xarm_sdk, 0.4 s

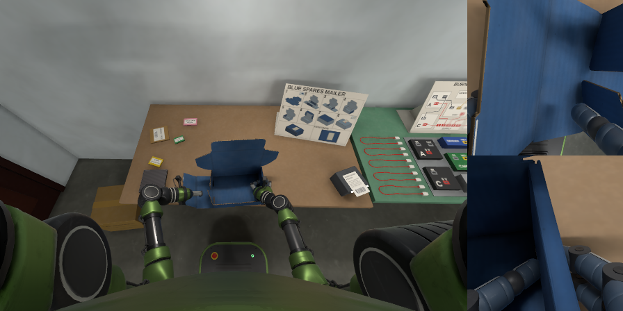R 470 -142 846, 75 -7 -66, -3 -100 7, 3, tips 0 -11 142, 12 10 146, -12 10 146. L 378 189 893, 25 -25 -94, 12 -95 29, 45, tips 0 32 146, 12 -31 147, -12 -30 146. Base. Head 0 60. Camera 96 1 1771, 50 0 -87, 0 -100 0
right.set_servo_cartesian([470.3, -142.5, 845.7, 173.8, -48.5, 3.1])
right.set_gripper_position(21)
right.move_thumb(0.0, -10.5, 141.7)
right.move_index(11.5, 9.8, 145.9)
right.move_middle(-11.5, 9.7, 145.6)
left.set_servo_cartesian([377.8, 188.8, 893.2, 163.1, -11.9, 10.8])
left.set_gripper_position(305)
left.move_thumb(0.0, 31.5, 145.6)
left.move_index(11.5, -31.2, 146.7)
left.move_middle(-11.5, -30.4, 146.4)
base.move(0.0, 0.0, 0.0)
head.move(-0.1, 60.1)

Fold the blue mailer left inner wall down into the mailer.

right.set_servo_cartesian([468.4, -141.5, 839.0, 174.3, -49.7, 2.9])
right.set_gripper_position(0)
right.move_thumb(0.0, 3.0, 135.7)
right.move_index(11.5, -7.4, 138.7)
right.move_middle(-11.5, -6.2, 138.6)
left.set_servo_cartesian([380.0, 178.2, 889.6, 181.6, -11.9, 7.4])
left.set_gripper_position(302)
left.move_thumb(0.0, 31.9, 146.0)
left.move_index(11.5, -30.5, 146.6)
left.move_middle(-11.5, -30.2, 146.4)
